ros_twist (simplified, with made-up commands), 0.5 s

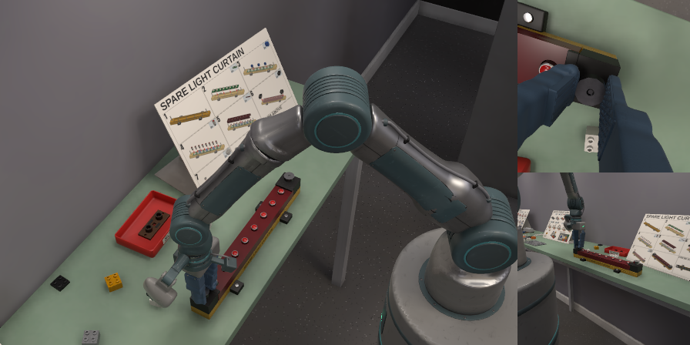R 535 210 66, -1 0 -100, 6 100 0, 24. Base. Camera 75 899 1276, 30 -64 -71, -91 -42 0

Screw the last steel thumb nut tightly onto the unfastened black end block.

twist: {linear: {x: 0.018, y: -0.014, z: 0.000}, angular: {x: 0.00, y: -0.01, z: -2.11}}
gripper: {position: 0.000}
cmd_vel: {linear: {x: 0.000, y: 0.000}, angular: {z: 0.000}}
